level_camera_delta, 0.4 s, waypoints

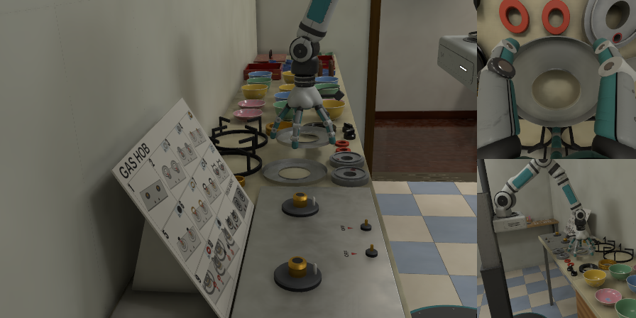R 175 465 1405, 0 100 0, -87 0 -50, 158, tips 0 -94 144, 89 -29 144, 55 75 145, -55 75 145, -89 -29 144. Base. Camera 521, -2 35 94, 100 4 0

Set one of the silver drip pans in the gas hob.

R485493400500495500498t500516505i474509507m484478507r516479507l526509507 B500500500
